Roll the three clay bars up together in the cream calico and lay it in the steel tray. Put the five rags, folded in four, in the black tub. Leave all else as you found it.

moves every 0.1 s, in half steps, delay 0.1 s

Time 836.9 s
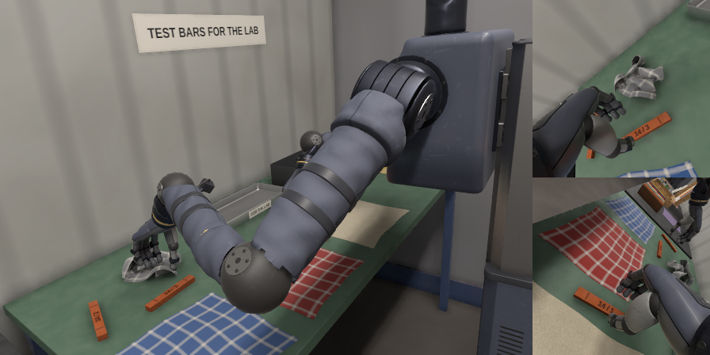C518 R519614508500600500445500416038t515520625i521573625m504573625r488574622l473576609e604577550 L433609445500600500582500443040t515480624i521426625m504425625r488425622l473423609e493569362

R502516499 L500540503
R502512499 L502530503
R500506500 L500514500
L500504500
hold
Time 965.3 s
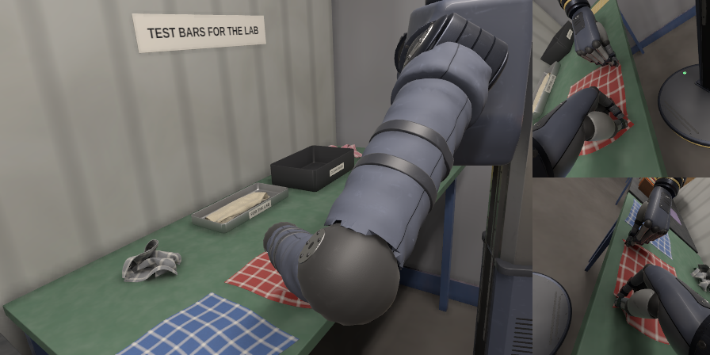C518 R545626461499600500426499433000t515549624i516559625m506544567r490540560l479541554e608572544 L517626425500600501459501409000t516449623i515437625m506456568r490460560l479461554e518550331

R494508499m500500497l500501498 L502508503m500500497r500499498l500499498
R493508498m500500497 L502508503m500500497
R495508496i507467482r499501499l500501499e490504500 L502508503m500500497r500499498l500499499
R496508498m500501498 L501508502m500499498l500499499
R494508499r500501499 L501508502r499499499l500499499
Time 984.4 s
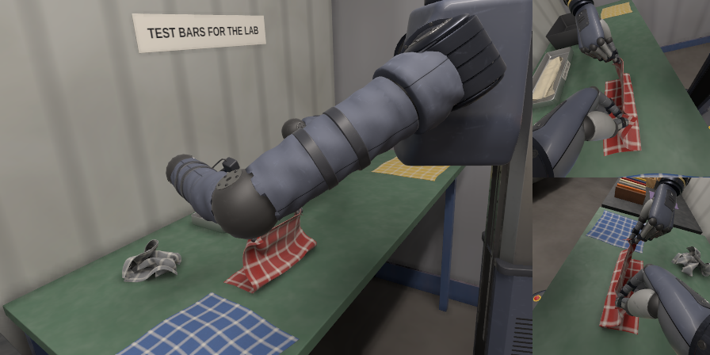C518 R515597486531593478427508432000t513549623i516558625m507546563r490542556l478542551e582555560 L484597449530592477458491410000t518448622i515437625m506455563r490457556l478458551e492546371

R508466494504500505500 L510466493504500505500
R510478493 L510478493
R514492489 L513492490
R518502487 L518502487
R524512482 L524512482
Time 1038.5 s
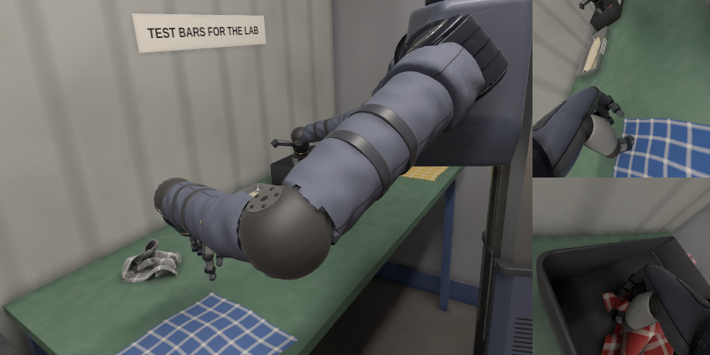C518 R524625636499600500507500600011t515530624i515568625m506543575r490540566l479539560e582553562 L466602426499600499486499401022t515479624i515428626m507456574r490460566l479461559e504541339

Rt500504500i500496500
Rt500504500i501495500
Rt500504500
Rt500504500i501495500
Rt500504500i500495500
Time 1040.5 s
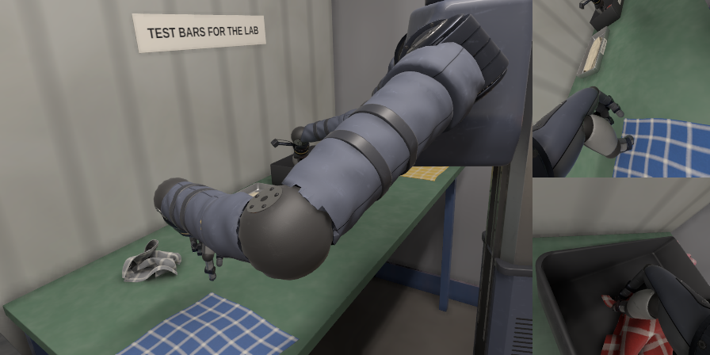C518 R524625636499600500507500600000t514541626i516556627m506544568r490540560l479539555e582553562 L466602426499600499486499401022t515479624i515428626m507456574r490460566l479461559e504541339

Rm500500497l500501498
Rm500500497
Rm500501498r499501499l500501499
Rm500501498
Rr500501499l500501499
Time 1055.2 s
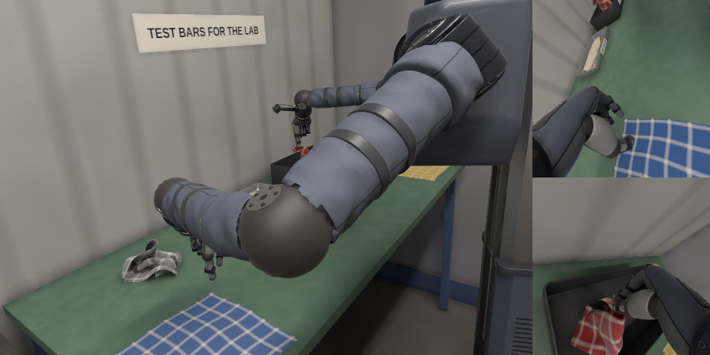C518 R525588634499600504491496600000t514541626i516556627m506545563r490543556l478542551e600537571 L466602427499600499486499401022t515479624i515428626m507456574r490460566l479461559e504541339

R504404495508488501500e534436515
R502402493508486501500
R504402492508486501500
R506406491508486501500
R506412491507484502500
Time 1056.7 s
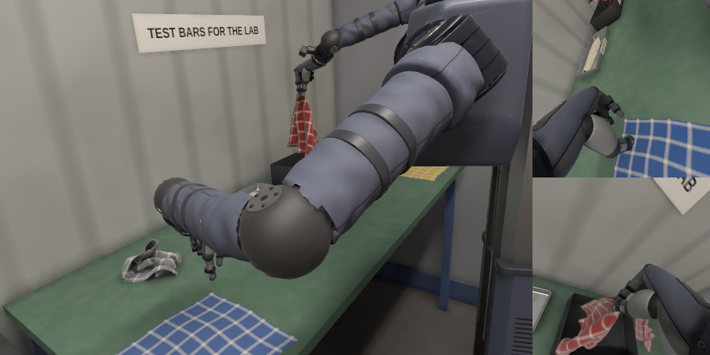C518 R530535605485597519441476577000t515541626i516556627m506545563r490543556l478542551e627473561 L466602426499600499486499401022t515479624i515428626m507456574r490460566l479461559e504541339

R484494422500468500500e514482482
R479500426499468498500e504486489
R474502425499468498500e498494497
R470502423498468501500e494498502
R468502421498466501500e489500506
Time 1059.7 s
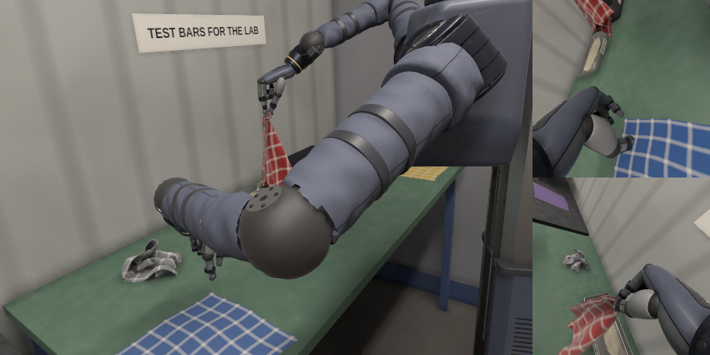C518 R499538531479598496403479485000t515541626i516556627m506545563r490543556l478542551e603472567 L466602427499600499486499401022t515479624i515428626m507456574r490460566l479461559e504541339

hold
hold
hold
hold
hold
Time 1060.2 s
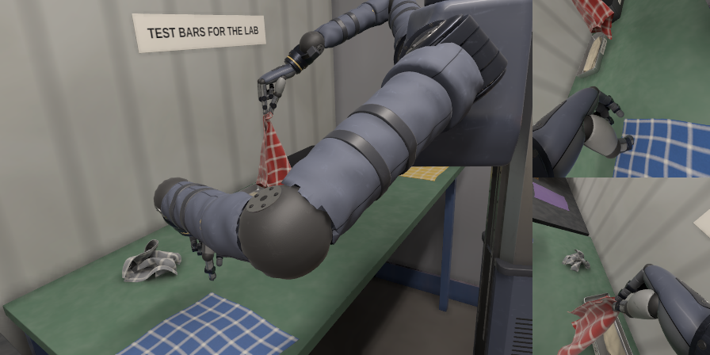C518 R499538531479598496403479485000t515541626i516556627m506545563r490543556l478542551e603472567 L466602427499600499486499401022t515479624i515428626m507456574r490460566l479461559e504541339

hold
hold
hold
hold
hold
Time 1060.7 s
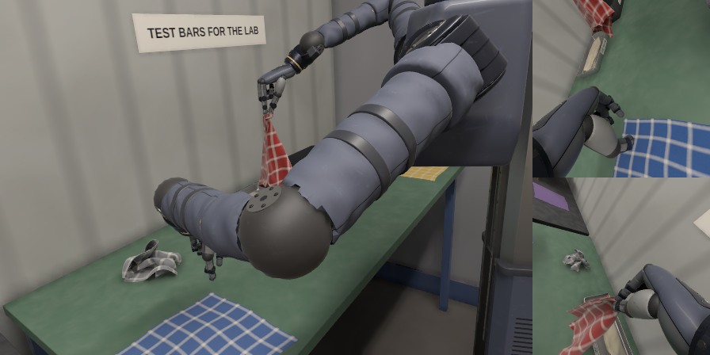C518 R499538531479598496403479485000t515541626i516556627m506545563r490543556l478542551e603472567 L466602427499600499486499401022t515479624i515428626m507456574r490460566l479461559e504541339

hold
hold
hold
hold
hold
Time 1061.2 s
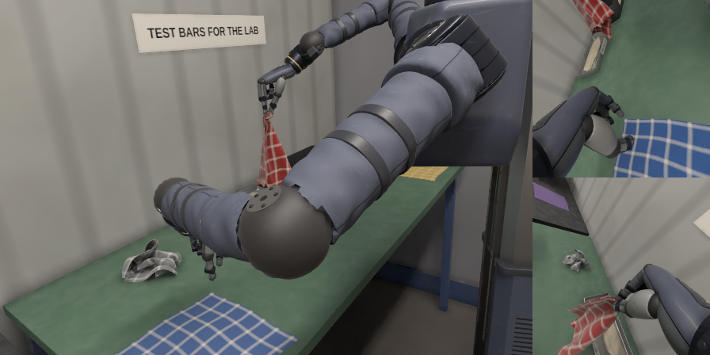C518 R499538531479598496403479485000t515541626i516556627m506545563r490543556l478542551e603472567 L466602427499600499486499401022t515479624i515428626m507456574r490460566l479461559e504541339

hold
hold
hold
hold
hold
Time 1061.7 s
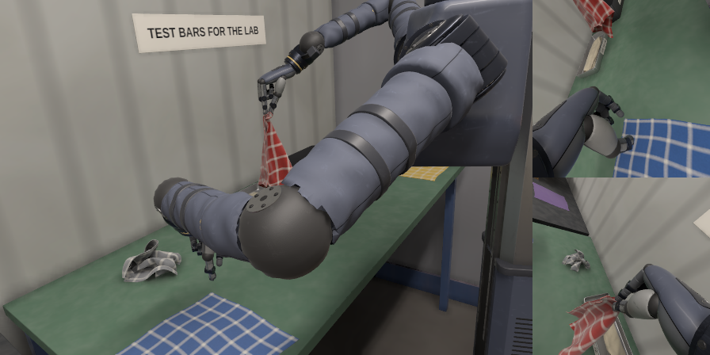C518 R499538531479598496403479485000t515541626i516556627m506545563r490543556l478542551e603472567 L466602427499600499486499401022t515479624i515428626m507456574r490460566l479461559e504541339

hold
hold
hold
hold
hold
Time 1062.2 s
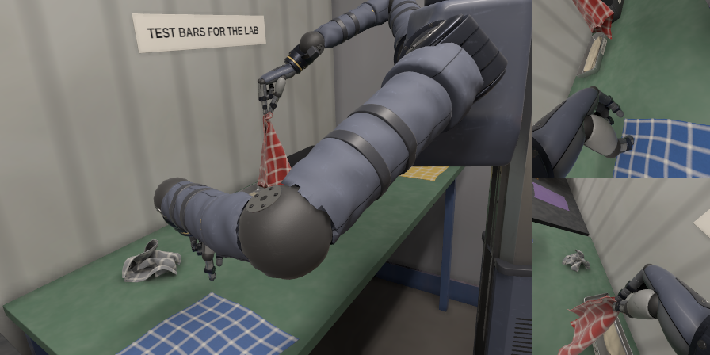C518 R499538531479598496403479485000t515541626i516556627m506545563r490543556l478542551e603472567 L466602427499600499486499401022t515479624i515428626m507456574r490460566l479461559e504541339

hold
hold
hold
hold
hold
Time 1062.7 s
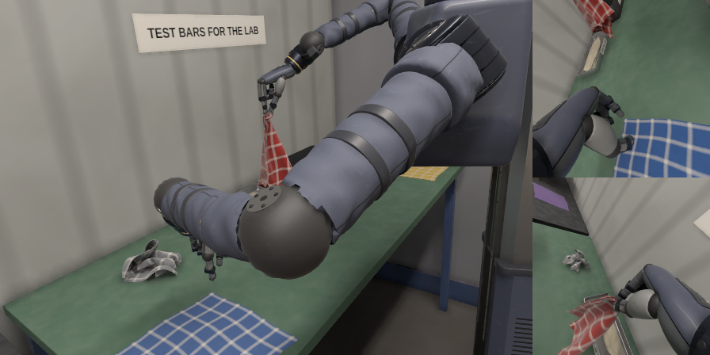C518 R499538531479598496403479485000t515541626i516556627m506545563r490543556l478542551e603472567 L466602427499600499486499401022t515479624i515428626m507456574r490460566l479461559e504541339

hold
hold
hold
hold
hold
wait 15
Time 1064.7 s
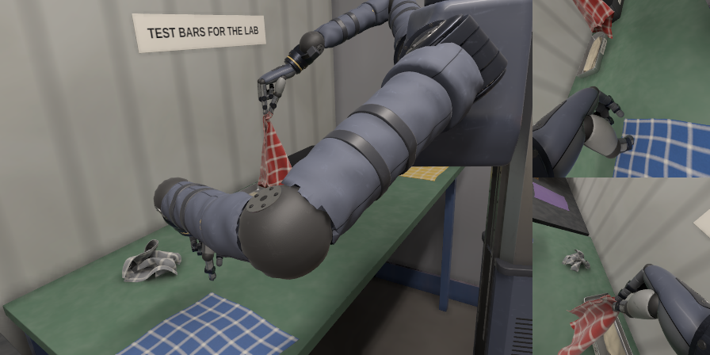C518 R499538531479598496403479485000t515541626i516556627m506545563r490543556l478542551e603472567 L466602427499600499486499401022t515479624i515428626m507456574r490460566l479461559e504541339

hold
hold
hold
hold
hold
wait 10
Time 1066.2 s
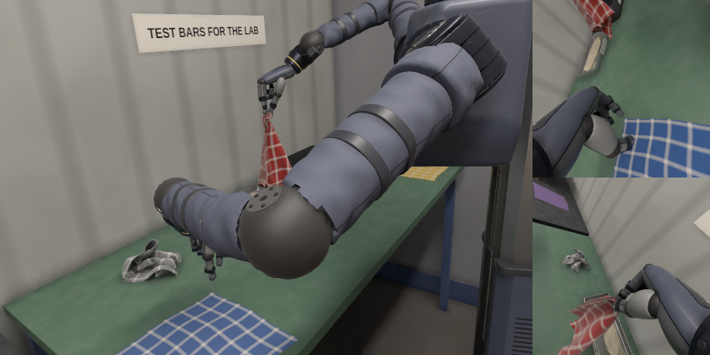C518 R499538531479598496403479485000t515541626i516556627m506545563r490543556l478542551e603472567 L466602427499600499486499401022t515479624i515428626m507456574r490460566l479461559e504541339

hold
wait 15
L503496510500494497500t500499500i500502500
L507490520500486493500t501494500i501507499m500500499r500500499l500500499
L509488526498482491500t500499500i500502500m499500500r501500500l500501500
L509486528500480490500t500495499i500505499m500500499r500500499l500500499
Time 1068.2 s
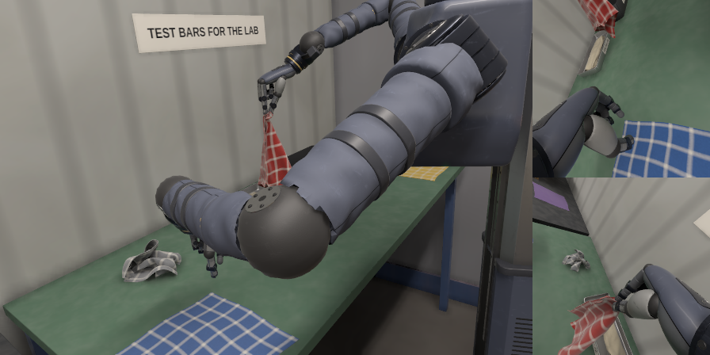C518 R499538530479598496403479485000t515541626i516556627m506545563r490543556l478542551e603472567 L467601429502600499491499400019t515477624i515430625m507456574r490460566l479461559e503542340

L508484531500478490500t499500500i499499500m500500501r500500501l500500501
L511484534502476489500
L512484536502474486500t500501501
L512482536502474486500
L513480540503472488500
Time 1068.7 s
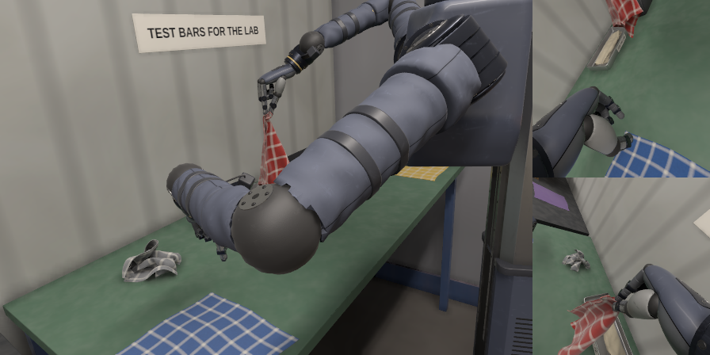C518 R499538530479598496403479485000t515541626i516556627m506545563r490543556l478542551e603472567 L470597437513599501512499401017t515475624i515431625m506456575r490460566l478461560e501542343

L514480542503472488500
L513480540505470486500
L516480541506470485500
L516482541506470485500
L514482542508470487500e494504515
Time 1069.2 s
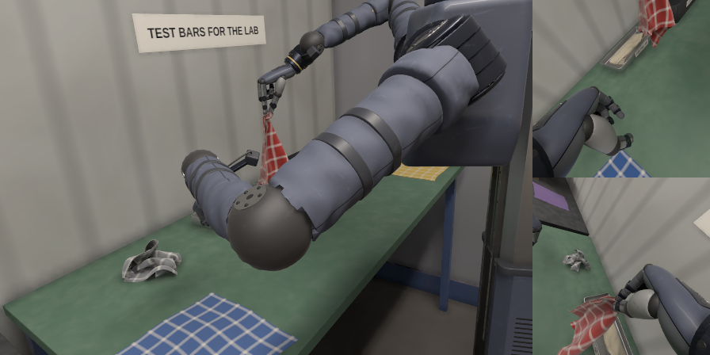C518 R499538531479598496403479485000t515541626i516556627m506545563r490543556l478542551e603472567 L474592449524597510538500408017t515475625i515431625m506456575r490460566l478461560e500544347

L515482544508468487500
L517482542509468488500
L516484541509470488500
L516484541510472490500
L514488539510472490500
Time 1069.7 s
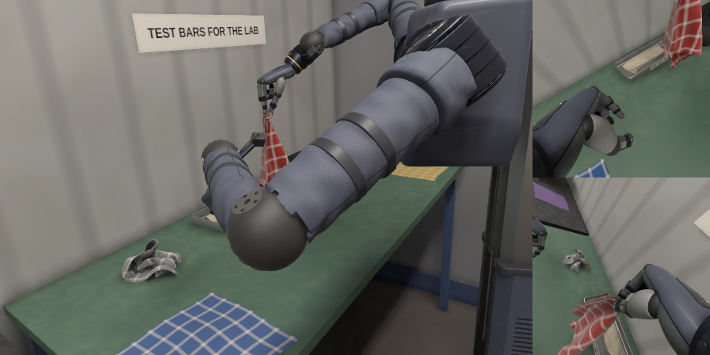C518 R499538531479598496403479485000t515541626i516556627m506545563r490543556l478542551e603472567 L478587461531592525563500422017t515475625i515431625m506456575r490460566l478461560e499547352

L514488539510472490500
L514490539508472491500
L516492541510474493500
L517492542511472494500
L517492542512470493500
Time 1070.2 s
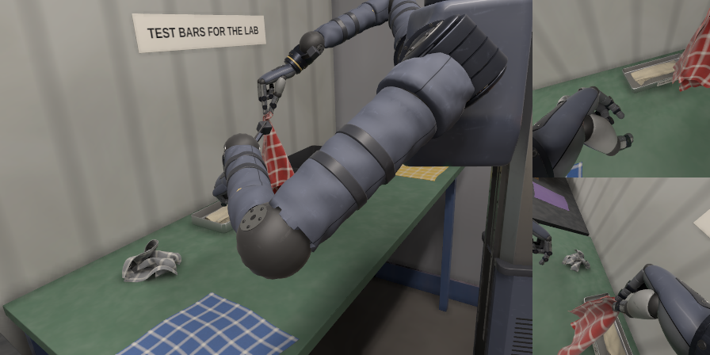C518 R499538531479598496403479485000t515541626i516556627m506545563r490543556l478542551e603472567 L482584472530586540581500441017t515475625i515431625m506456575r490460566l478461560e501554359

L516492545512470493500
L516492548512470493500
L519492548512470496500
L519492548512470496500e525536554
L518492547513470498500
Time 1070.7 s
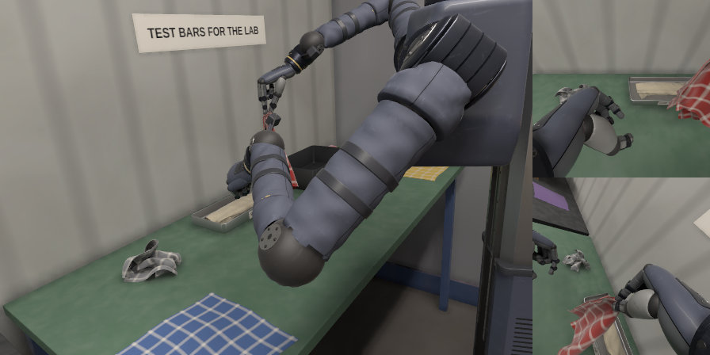C518 R499538531479598496403479485000t515541626i516556627m506545563r490543556l478542551e603472567 L487581485521579557594500465017t515475625i515431625m506456575r490460566l478461560e506566371

L516494545513472498500
L516494545513472498500
L515494544512474499500
L516494541510476500500
L515494536510476500500
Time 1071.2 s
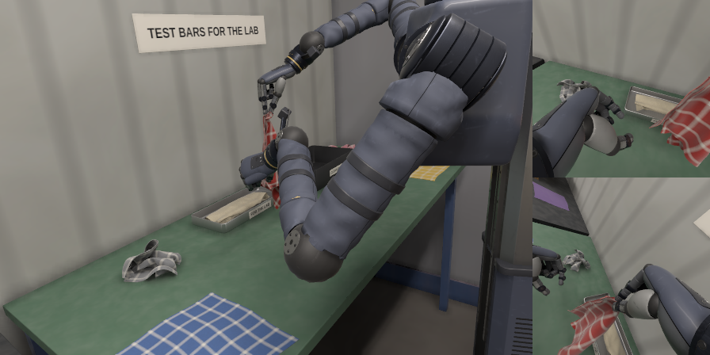C518 R499538530479598496403479485000t515541626i516556627m506545563r490543556l478542551e603472568 L490579498506571570600500491017t515475625i515431625m506456575r490460566l478461560e515575387

L514496532510480500500e526514545
L512496529508482501500e522508539
L508498524506484501500
L507498520506488501500
hold
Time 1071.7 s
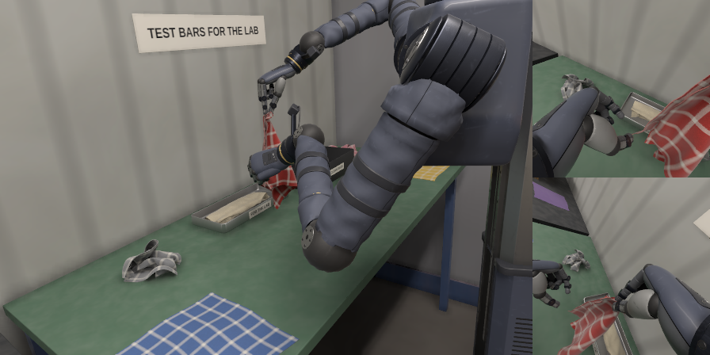C518 R499538531479598496403479485000t515541626i516556627m506545563r490543556l478542551e603472568 L493577507493566575600500510017t515475625i515431625m506456575r490460566l478461560e523578399

L501500502
hold
hold
hold
hold
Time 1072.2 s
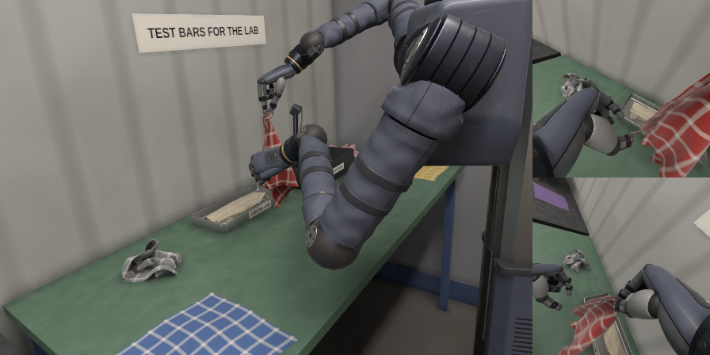C518 R499538531479598496403479485000t515541626i516556627m506545563r490543556l478542551e603472568 L493577508491564576599500512017t515475625i515431625m506456575r490460566l478461560e524579400

L503498500
hold
hold
hold
hold
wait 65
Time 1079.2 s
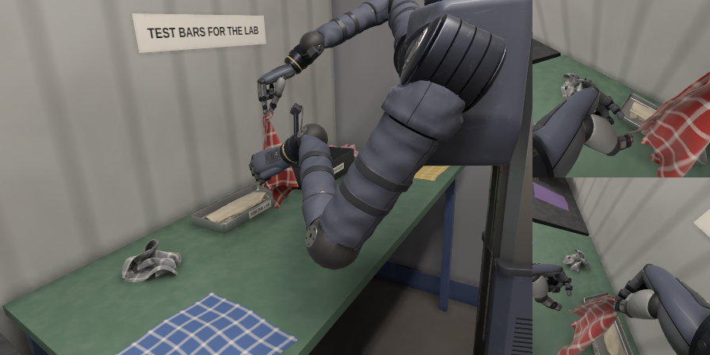C518 R499538531479598496403479485000t515541626i516556627m506545563r490543556l478542551e603472568 L494577508491564576599500512017t515475625i515431625m506456575r490460566l478461560e524579401

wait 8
L499506506
L498514514
L498520524
L498522527e489490516
L496524528e474482515
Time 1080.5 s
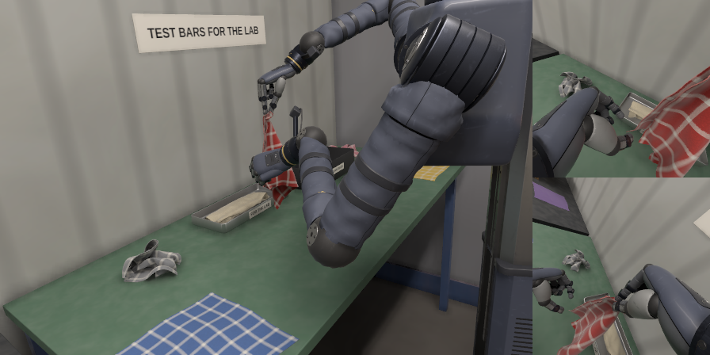C518 R499538530479598496403479485000t515541626i516556627m506545563r490543556l478542551e603472568 L493580511491564576599500512017t515475625i515431625m506456575r490460566l478461560e525579403

L496524528e469478516
L498522527e472478516
L498520524e475478514
L498514517e480482510
L497508510e485488506
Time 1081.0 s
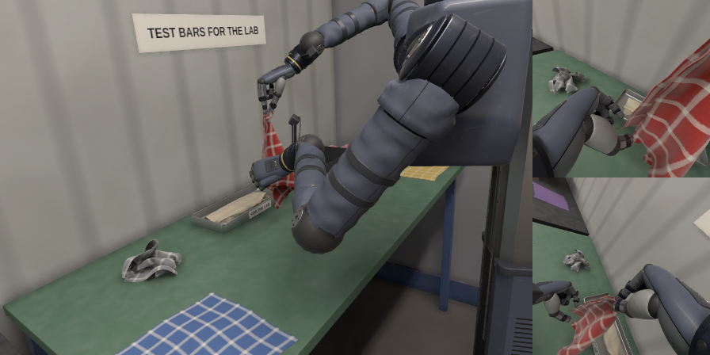C518 R499538531479598496403479485000t515541626i516556627m506545563r490543556l478542551e603472568 L493586519491564576599500512017t515475625i515431625m506456575r490460566l478461560e518573407

L500504503e492494503
Le496498501
hold
L500500500t500495500i500503500
Lt500494500i500504500
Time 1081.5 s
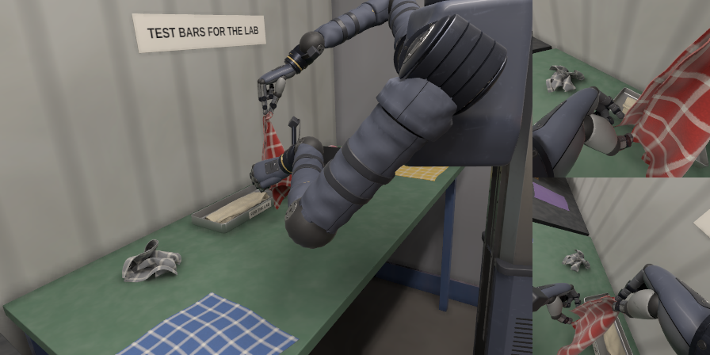C518 R499538531479598496403479485000t515541626i516556627m506545563r490543556l478542551e603472567 L492587520491564576599500512017t515475625i515431625m506456575r490460566l478461560e516572408

Lt500494500i500504500
Lt500495500i500504500
Lt500495500i500504500
Lt500495500i500504500
Lt500495500i501504500
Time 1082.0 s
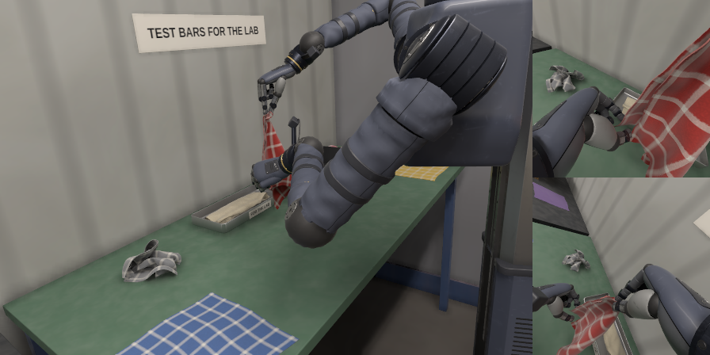C518 R499538531479598496403479485000t515541626i516556627m506545563r490543556l478542551e603472567 L492587520491564576599500512005t515467625i515437625m506456575r490460566l478461560e516572408

Lt500495500i501504500
Lt500495500i501504500
Lt500495499i500504500
Li500504500
Lt500495500i500505500
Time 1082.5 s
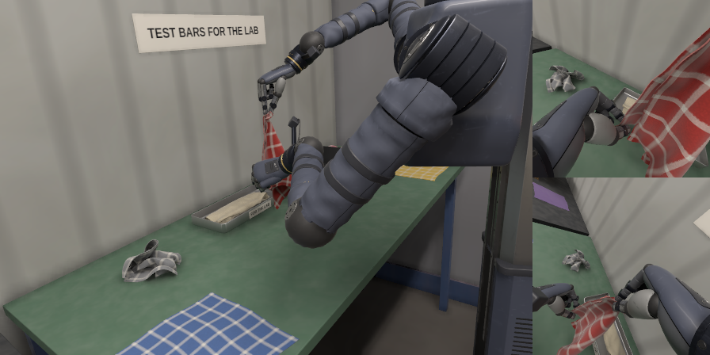C518 R499538531479598496403479485000t515541626i516556627m506545563r490543556l478542551e603472567 L492587520491564576599500512000t515459625i516443625m506456575r490460566l478461560e516572408

Li501505500
Li501507499
Lt500494499i501509498
Lt500494498i501507498m500500499
Lt501487496i502513496m500500498r500500498l501500498
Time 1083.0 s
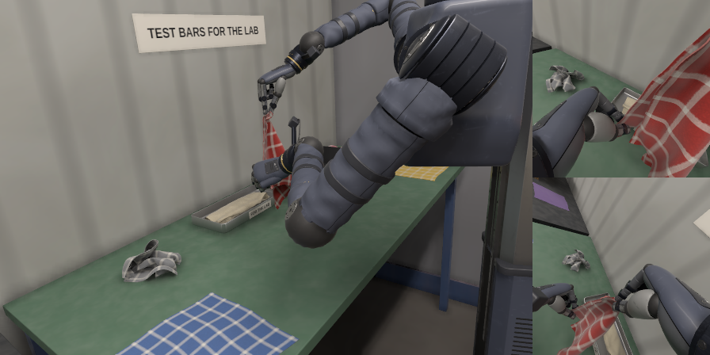C518 R499538531479598496403479485000t515541626i516556627m506545563r490543556l478542551e603472567 L492587520491564576599500512000t515460626i516445627m506456575r490460566l478461560e516572408

Lt501482494i503518493m500500497r500500497l501500497
Lt501481494i503519493m500500497r500500497
Lm500500497r500500497l501500497
Lm500500497r500500497
Lm500500497r500500497l500500498
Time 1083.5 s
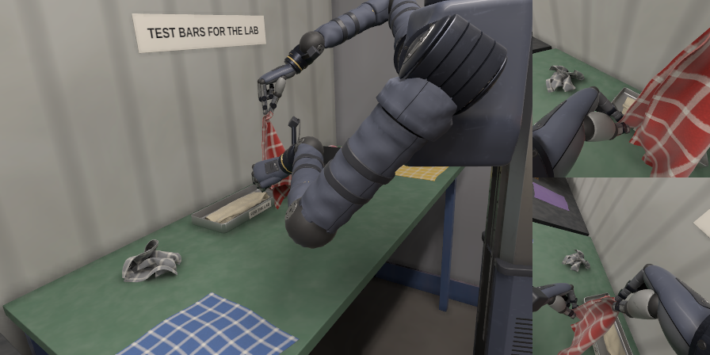C518 R499538531479598496403479485000t515541626i516556627m506545563r490543556l478542551e603472567 L492587520491564576599500512000t515458626i516444627m506456571r490460563l479461557e516572408

Lm500500497r500500497l500500498
Lm500500497l500500498
Lm500500497r500499497l500499498
Lm500500497l500499498
Lm500500497
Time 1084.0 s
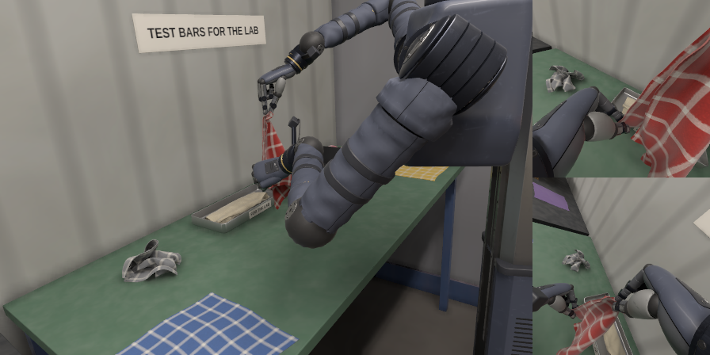C518 R499538531479598496403479485000t515541626i516556627m506545563r490543556l478542551e603472567 L492587520491564576599500512000t515458626i516444627m506456566r490460559l479460553e516572408

Lm500499498r500499499l500499499
Ll500499499
Lr499499499
Lr499499499l500499499
hold
Lr500499499
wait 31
R499500498500498500500 L490490487496506501500
R496500498 L479482476491512502500
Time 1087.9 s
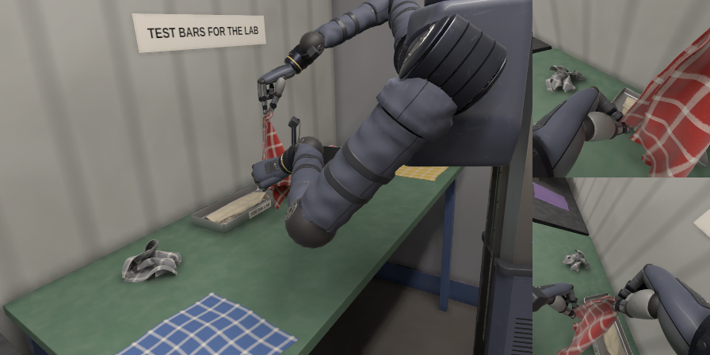C518 R499538531479598496403479485000t515541626i516556627m506545563r490543556l478542551e603472567 L492587520491564576599500512000t515458626i516444627m506455563r490457556l478458551e516572408

R494500495500498500500 L469476466490518503500
R492500493 L464472462488522504500
R491502494502498499500 L462468459486522505500e447458452
R492502496502496499500 L463468458484522505500
R492502496 L464468459484524505500
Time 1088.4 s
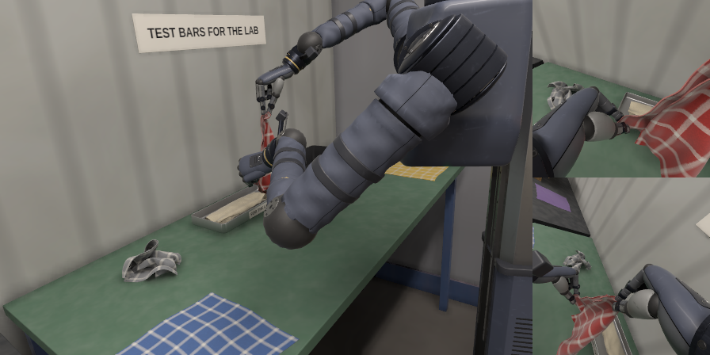C518 R498538530479598496404479483000t515541626i516556627m506545563r490543556l478542551e600471567 L485581511500572570600504496000t515458626i516444627m506455563r490457556l478458551e505565398

R492502496500498500500 L466470461485522506500
R492504493500498500500 L468472464486520508500
R492506493500498500500 L469474466486520508500
R492510493500498500500 L470476467486520508500
R491514492500496500500 L472476469487518510500e472454469
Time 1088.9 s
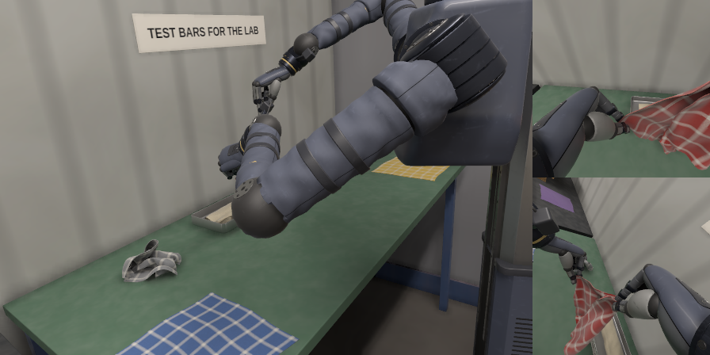C518 R496539528480598496404479481000t515541626i516556627m506545563r490543556l478542551e597469567 L476574501508581558596508475000t515458626i516444627m506455563r490457556l478458551e495553387

R488516491 L473478470487518510500
R488518491500498497500 L472478469487518510500
R489522488 L472478469486518511500
R488524487500498500500 L472476469486518511500
R484530485500498500500 L470476467486518511500
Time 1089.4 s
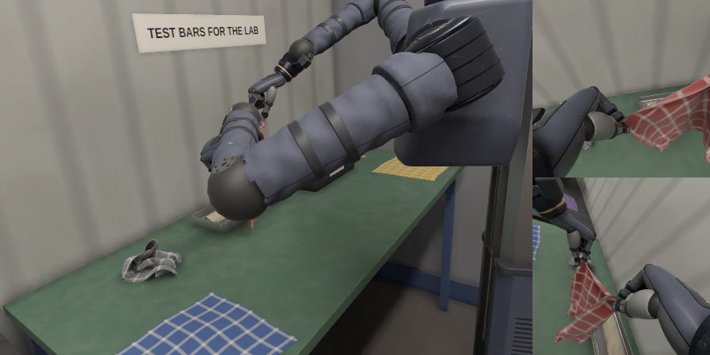C518 R493544526481598496404481478000t515541626i516556627m506545563r490543556l478542551e590469566 L468568492508589546590513458000t515458626i516444627m506455563r490457556l478458551e489542379

R481538482 L468476464484518512500
R476546475500498497500 L467474462485520514500
R475548474 L465474464485520514500
R478542477 L470478467487516512500
R484532482 L479484476490512510500e495470484
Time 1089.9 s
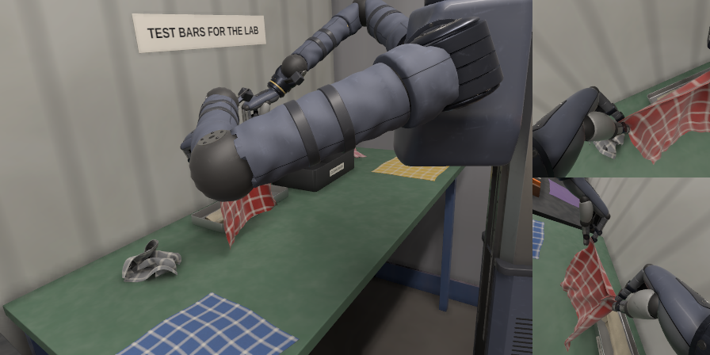C518 R487555520483598496404483476000t515541626i516556627m506545563r490543556l478542551e578475568 L459562482504595531579516441000t515458626i516444627m506455563r490457556l478458551e486531372

R493518490500498500500 L490490487495506506500
hold
hold
hold
hold
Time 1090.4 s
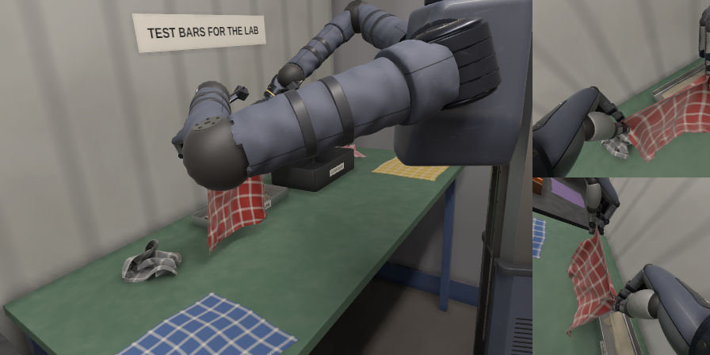C518 R485559518483598496405483476000t515541626i516556627m506545563r490543556l478542551e573479568 L456560479501596527575517436000t514458626i516444627m506455563r490457556l478458551e485527370

hold
R500500500
hold
hold
hold
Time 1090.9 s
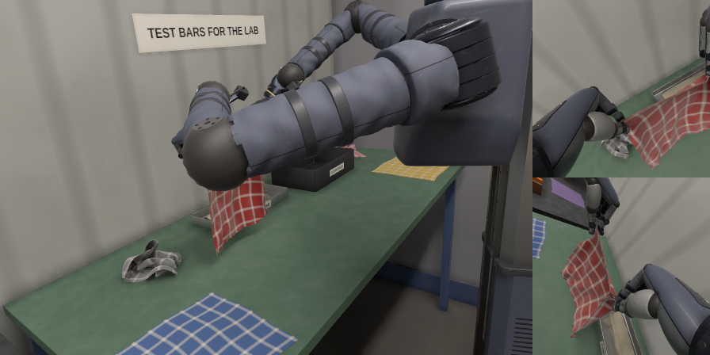C518 R485559518483598496405483476000t515541626i516556627m506545563r490543556l478542551e573479568 L456560479501596527575517436000t514458626i516444627m506455563r490457556l478458551e485527370

hold
hold
hold
hold
hold
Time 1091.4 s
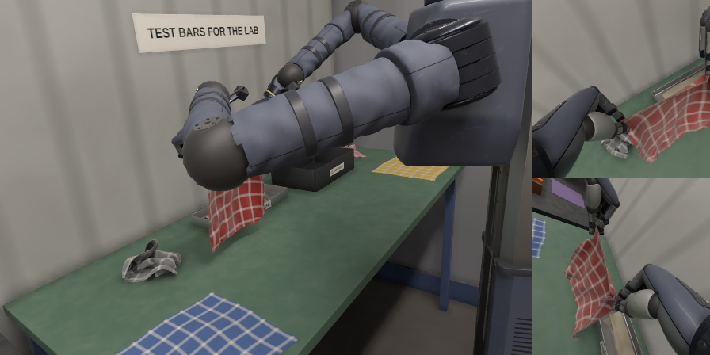C518 R485559518483598496405483476000t515541626i516556627m506545563r490543556l478542551e573479568 L456560479501596527575517436000t514458626i516444627m506455563r490457556l478458551e485527370

hold
hold
hold
hold
hold
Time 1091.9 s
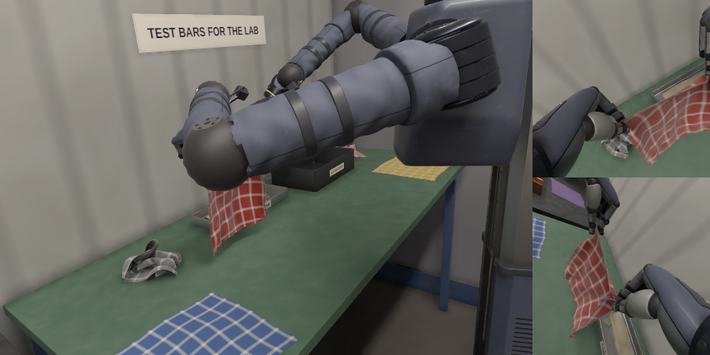C518 R485559518483598496405483476000t515541626i516556627m506545563r490543556l478542551e573479568 L456560479501596527575517436000t514458626i516444627m506455563r490457556l478458551e485527370

hold
hold
hold
hold
hold
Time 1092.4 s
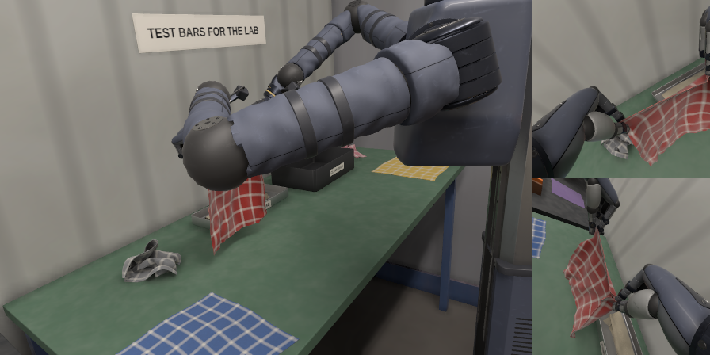C518 R485559518483598496405483476000t515541626i516556627m506545563r490543556l478542551e573479568 L456560479501596527575517436000t514458626i516444627m506455563r490457556l478458551e485527370

hold
hold
hold
hold
hold
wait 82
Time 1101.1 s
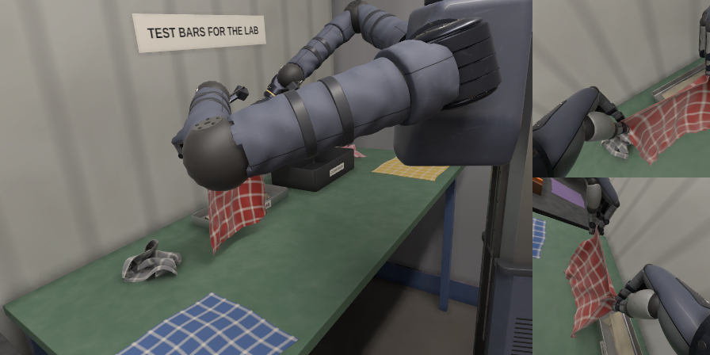C518 R485559518483598496405483476000t515541626i516556627m506545563r490543556l478542551e573479568 L456560479501596527575517436000t514458626i516445627m506455563r490457556l478458551e485527370

hold
hold
Re504512505
Re510530513
Re513542518
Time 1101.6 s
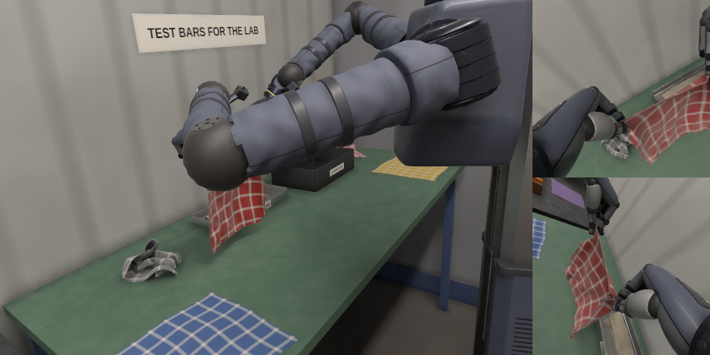C518 R485559517483598496405483476000t515541626i516556627m506545563r490543556l478542551e574480569 L456560478501596527575517436000t514458626i516445627m506455563r490457556l478458551e485527370

Re513544518
R500500500e512546516
Re510546513
Re511538512
hold
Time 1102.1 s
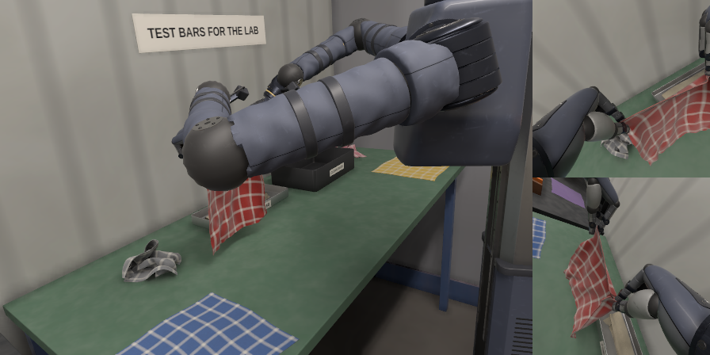C518 R485559518483599496405483476000t515541626i516556627m506545563r490543556l478542551e577492573 L456560479501596527575517436000t514458626i516445627m506455563r490457556l478458551e485527370

hold
hold
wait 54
R500498500
Re503508500 Le500502500
Re506512501 L500498500e497504500
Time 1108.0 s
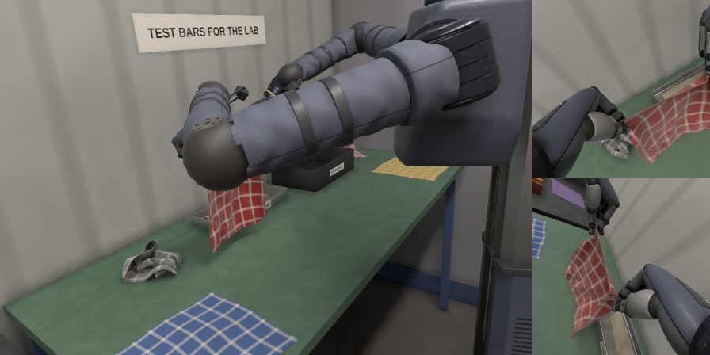C518 R485559518483598496405483476000t515541626i516556627m506545563r490543556l478542551e577494573 L456560479501596527575517436000t514458626i516445627m506455563r490457556l478458551e485527370

Le497508500
Re504512499 Le497510500
Re506516501 Le498512501
Re507520500 Le497514502
Re509520498 Le496516501
